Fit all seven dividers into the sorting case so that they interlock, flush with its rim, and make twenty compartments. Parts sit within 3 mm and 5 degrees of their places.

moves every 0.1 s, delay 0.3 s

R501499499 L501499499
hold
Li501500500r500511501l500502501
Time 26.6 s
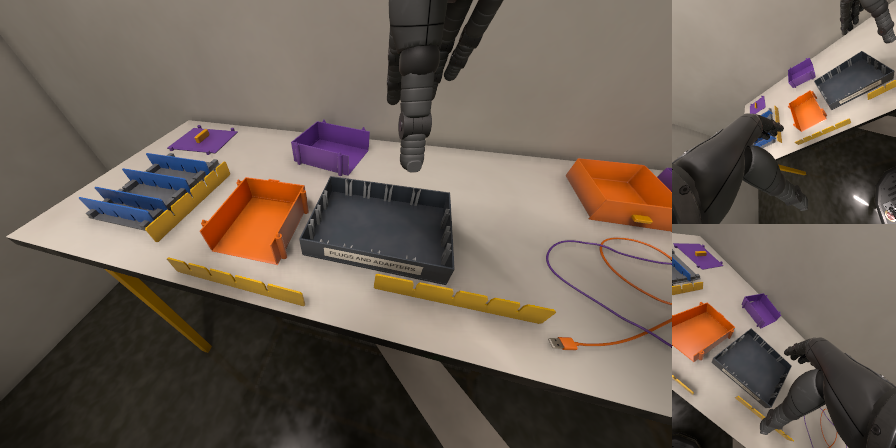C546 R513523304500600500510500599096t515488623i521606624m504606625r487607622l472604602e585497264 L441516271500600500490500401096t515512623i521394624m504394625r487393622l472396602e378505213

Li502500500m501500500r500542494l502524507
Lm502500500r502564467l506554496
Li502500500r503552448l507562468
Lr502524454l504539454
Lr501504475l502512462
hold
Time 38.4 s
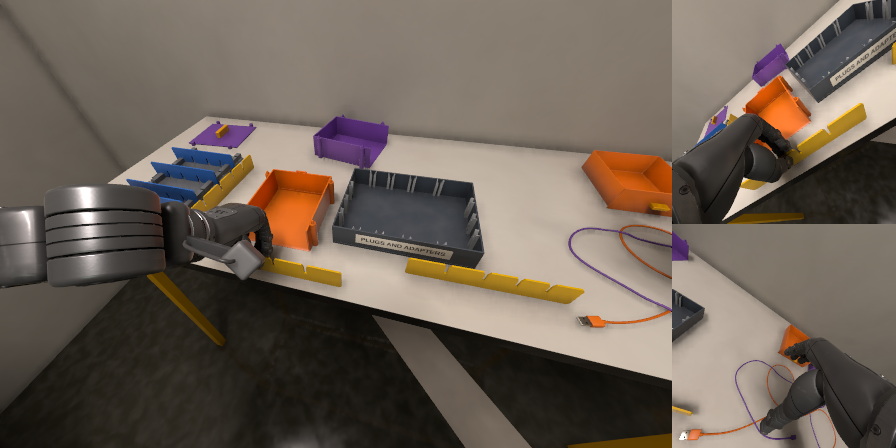C546 R607548304503600509535491593096t515488623i521606624m504606625r487607622l472604602e634542219 L465583313503600509472510404000t515459624i522447625m506448625r490460561l480462554e378546274

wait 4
L499494499
L499487499
L499474500
L502464500
L512458503
L525459507
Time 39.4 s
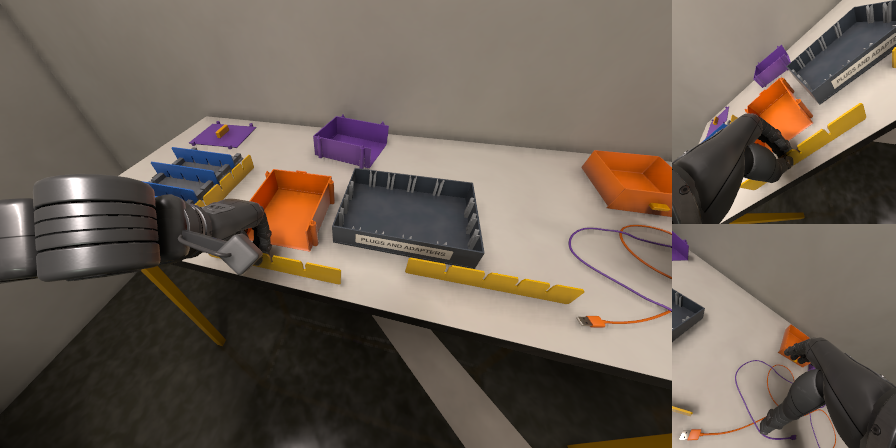C546 R607548304503600509535491593096t515488623i521606624m504606625r487607622l472604602e635542219 L465578313503600509472510404000t515459624i522447625m506448625r490460561l480462554e379544274

L540472512e539477533
L550487514e546480535
L555497516501500499500e551486534
L557498516e552490531
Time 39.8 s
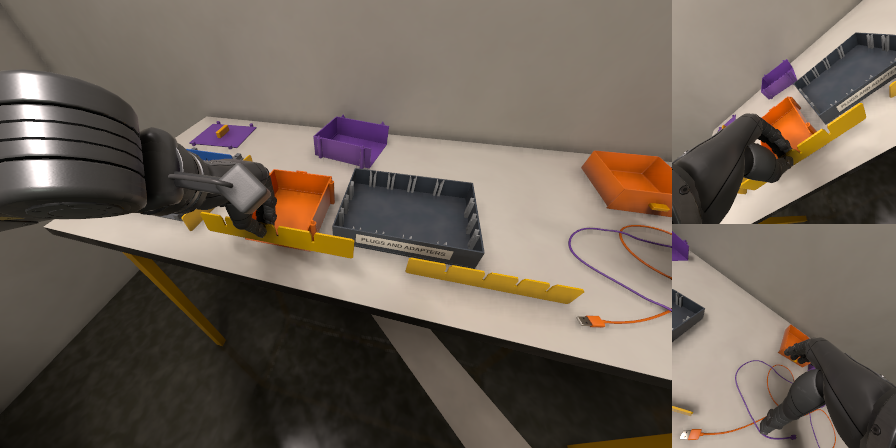C546 R607548304503600509535491593096t515488623i521606624m504606625r487607622l472604602e635542219 L472565315503600509472510404000t515459624i522447625m506448625r490460561l480462554e384538279

L556499516e554493527
L556499516e553493522
L556499517501501499500
L554501516
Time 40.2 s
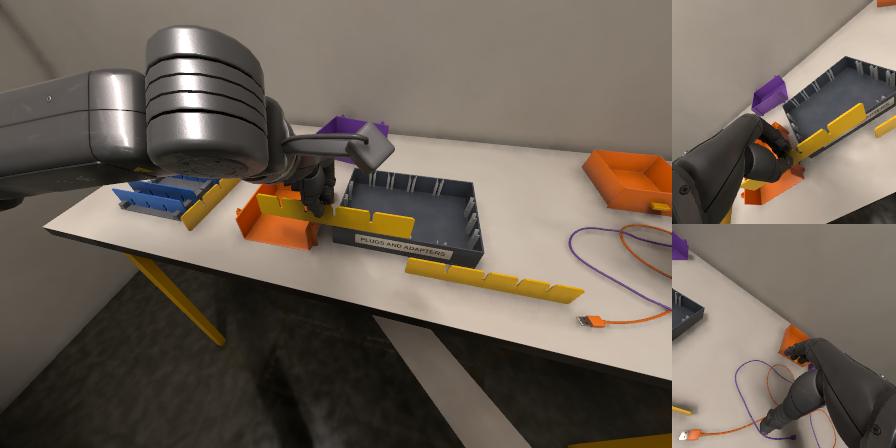C546 R607548304503600509535491593096t515488623i521606624m504606625r487607622l472604602e634541219 L494563322503600509472510404000t515459623i522447625m506448625r490460561l480462554e404531292

L545507514
L534514510501500499500
L518517506
L506516502
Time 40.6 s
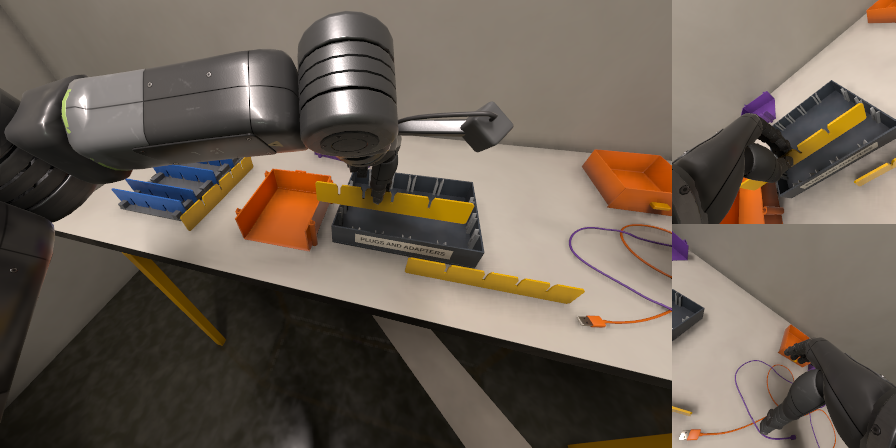C546 R607548304503600509535491593096t515488623i521606624m504606625r487607622l472604602e634542219 L516563329503599510471510405000t515459623i522447625m506448625r490460561l480462554e425528300

L499509500
L498503498
hold
hold
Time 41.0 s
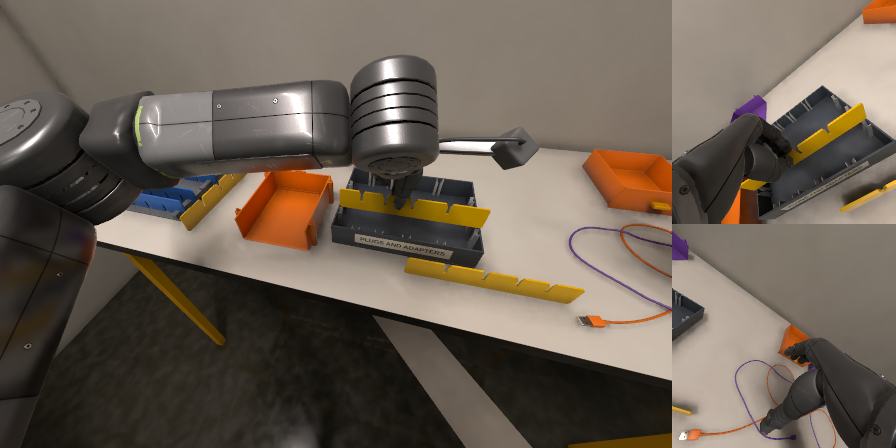C546 R607548304503600509535491593096t515488623i521606624m504606625r487607622l472604602e634541219 L523570331504599511472511405000t515459623i522447625m506448625r490460561l480462554e434532302

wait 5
L498500500
L498501500
L498503500500501499500
L499504499
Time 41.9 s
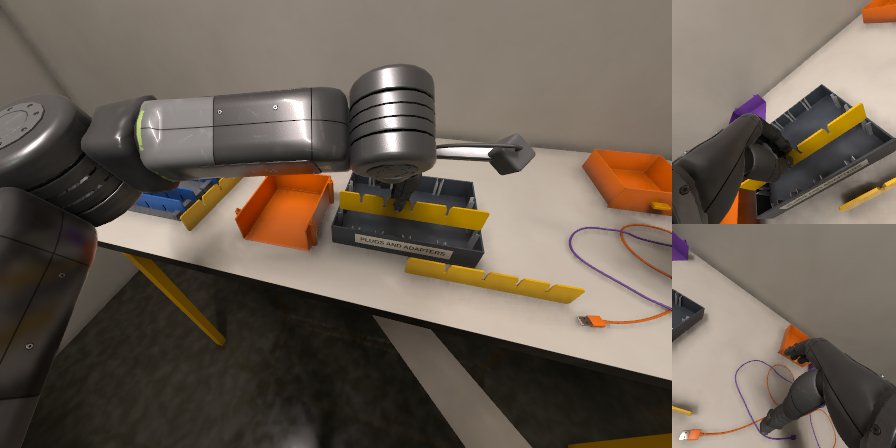C546 R607548304503600509535491593096t515488623i521606624m504606625r487607622l472604602e634541219 L523570331504599511472511405000t515459623i522447625m506448625r490460561l480462554e434532302

L499506499
L499507499
hold
hold
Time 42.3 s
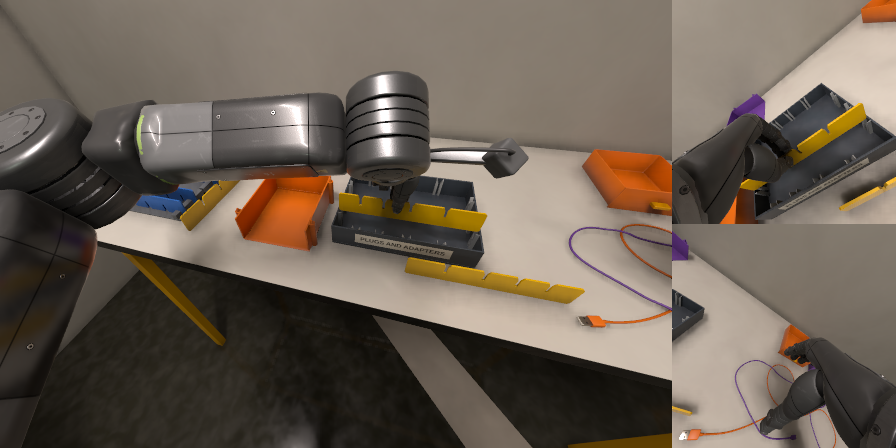C546 R607548304503600509535491593096t515488623i521606624m504606625r487607622l472604602e634541219 L522572331505599510471511405000t515459623i522447625m506448625r490460561l480462554e433533302

L499499499
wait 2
L499505499
L499510499
L499514499
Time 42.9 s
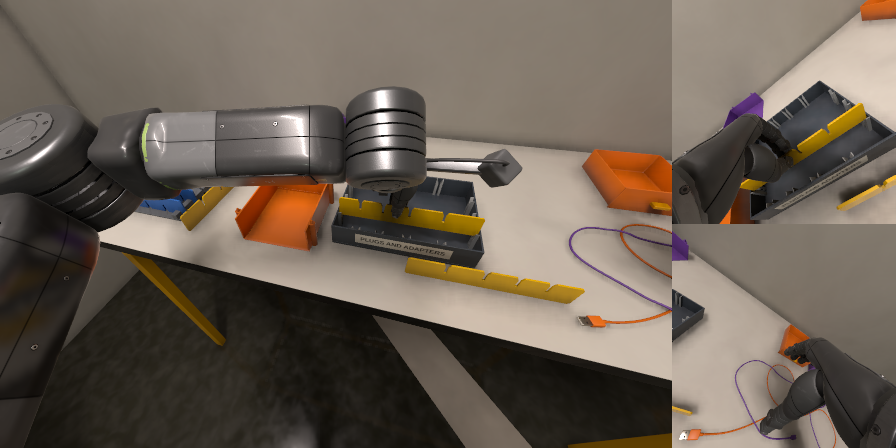C546 R607548304503600509535491593096t515488623i521606624m504606625r487607622l472604602e634541219 L522574331505599511471512405000t515459623i522447625m506448625r490460561l480462554e433534303

L499514500
L499512499
L499509499
hold
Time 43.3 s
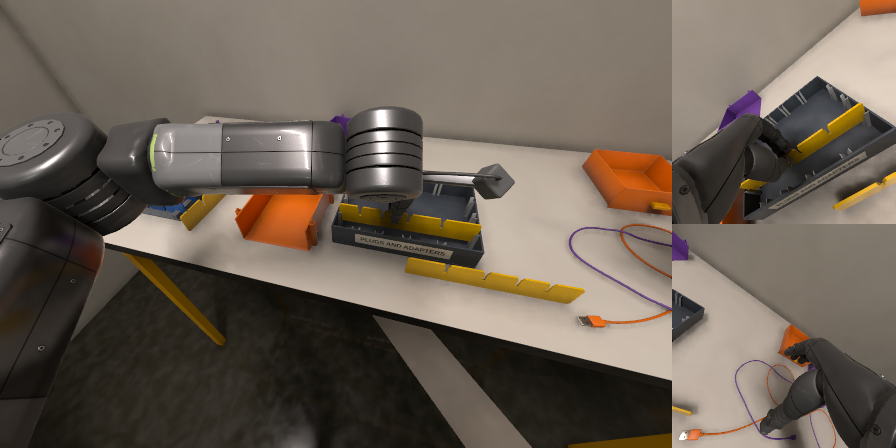C546 R607548304503600509535491593096t515488623i521606624m504606625r487607622l472604602e634541219 L522579331505599511471512405000t515459623i522447625m506448625r490460561l480462554e432537303

hold
hold
hold
hold
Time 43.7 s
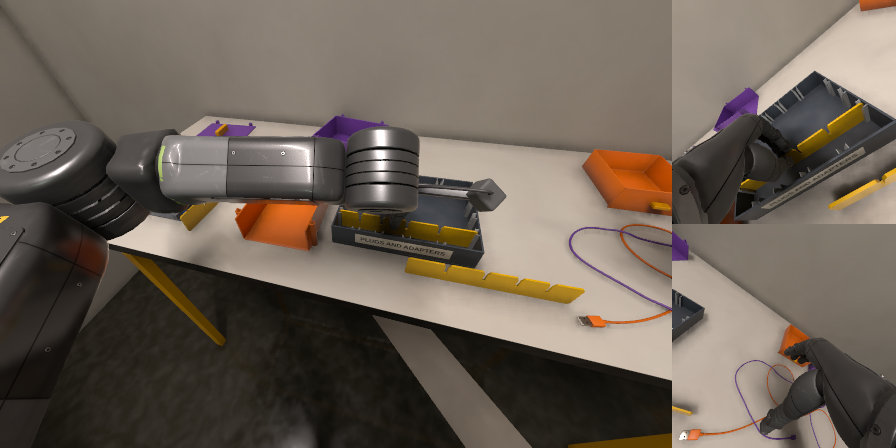C546 R607548304503600509535491593096t515488623i521606624m504606625r487607622l472604602e634541219 L522582331505599511471512405000t515459623i522447625m506448625r490460561l480462554e432538303

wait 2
Ri501500500r500492501l500499501
Ri502500500m501500500r500462496l502480507
Rm502500500r502437471l505448498
Ri502500500m502500500r502445450l507437471
Rr502472451l505457452
Rr501495472l502486460
